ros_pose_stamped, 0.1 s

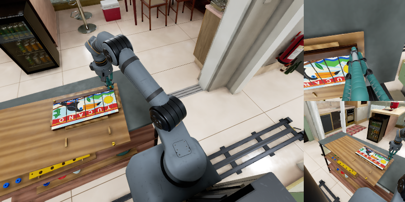R 670 152 59, 1 0 -100, 50 -86 1, 15. Base. Camera 6 140 767, 52 -22 -82, -39 -92 0
pose: {position: {x: 0.6704, y: 0.1519, z: 0.0591}, orientation: {x: 0.965, y: 0.262, z: 0.005, w: 0.002}}
gripper: {position: 0.0153}
base: {forward: 0.0000, left: 0.0000, turn_left: 0.000}

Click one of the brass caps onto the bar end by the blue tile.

pose: {position: {x: 0.6704, y: 0.1519, z: 0.0591}, orientation: {x: 0.965, y: 0.261, z: 0.005, w: 0.002}}
gripper: {position: 0.0324}
base: {forward: 0.0000, left: 0.0001, turn_left: 0.000}
